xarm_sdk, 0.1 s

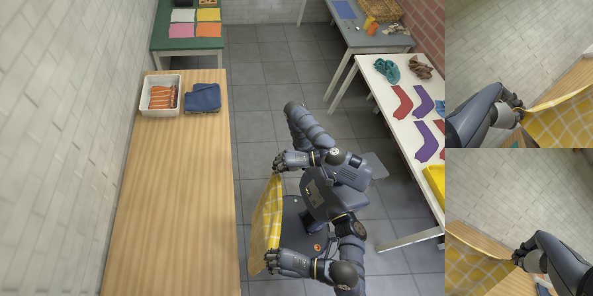R 369 -50 551, 46 -17 -87, 82 -30 49, 0, tips 14 46 124, 23 53 127, 4 52 127, -13 47 122, -28 49 109. L 511 241 550, 43 -26 -87, -75 44 -50, 0, tips 15 -44 123, 22 -54 126, 4 -55 125, -13 -48 122, -28 -51 109. Base. Camera 694 309 1423, -14 -51 -85, -96 27 -1
right.set_servo_cartesian([369.0, -50.1, 550.9, 150.3, 0.0, 69.8])
right.set_gripper_position(0)
right.move_thumb(14.4, 45.8, 124.4)
right.move_index(23.0, 53.0, 126.5)
right.move_middle(3.6, 52.4, 126.9)
right.move_ring(-12.7, 47.4, 121.8)
right.move_little(-27.6, 48.7, 109.2)
left.set_servo_cartesian([511.4, 240.5, 549.6, -150.1, -0.2, -120.7])
left.set_gripper_position(0)
left.move_thumb(14.8, -43.9, 123.1)
left.move_index(21.9, -54.0, 126.0)
left.move_middle(3.7, -54.6, 125.0)
left.move_ring(-12.8, -48.3, 121.8)
left.move_little(-27.7, -51.0, 108.7)
base.move(0.0, 0.0, 0.0)

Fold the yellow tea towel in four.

right.set_servo_cartesian([369.2, -49.6, 550.9, 150.3, 0.1, 69.8])
right.move_thumb(16.2, 59.7, 119.3)
right.move_index(20.1, 40.5, 122.0)
right.move_middle(4.4, 45.8, 123.5)
right.move_ring(-12.7, 48.2, 121.8)
right.move_little(-27.5, 49.3, 109.3)
left.set_servo_cartesian([510.7, 242.2, 549.3, -150.1, -0.2, -120.7])
left.move_thumb(16.7, -55.1, 118.5)
left.move_index(20.1, -45.8, 122.9)
left.move_middle(4.1, -52.8, 123.9)
base.move(-3.0, -0.1, 2.5)
